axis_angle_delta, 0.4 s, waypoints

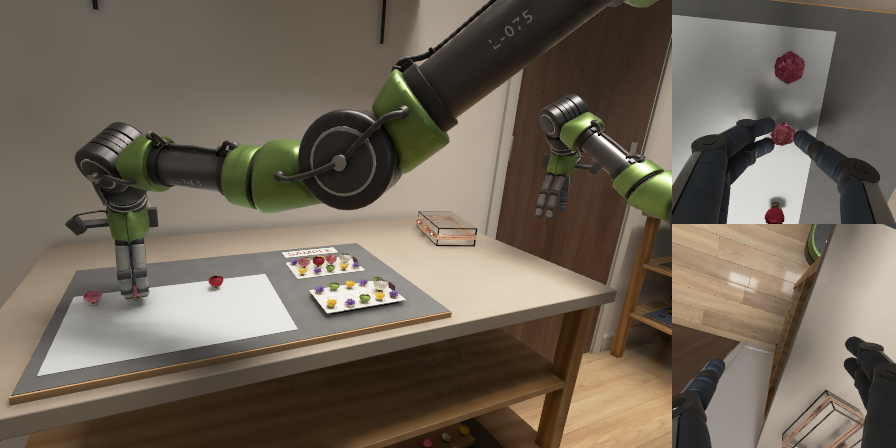R 559 -246 124, -1 0 -100, -42 91 0, 123, tips 0 -71 145, 12 70 146, -12 70 146. L 545 700 39, 0 0 -100, 100 4 0, 18, tips 0 18 145, 12 -17 146, -12 -17 146. Base. Camera -140 607 337, 90 -35 -28, -35 -94 4

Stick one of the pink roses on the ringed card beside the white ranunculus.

right position: 0.0 0.0 -0.1; rotation: 0.92 -0.39 0.03 0.1; gripper: 12.4; thumb: 0.0 0.0 0.0; index: 0.0 0.1 0.0; middle: 0.0 0.1 0.0
left position: -0.7 -1.9 4.0; rotation: 0.61 -0.28 -0.74 0.5; gripper: 0.4; thumb: 0.0 -0.3 -0.1; index: 0.0 0.3 -0.1; middle: 0.0 0.2 0.0
base: 0.0 0.0 0.0
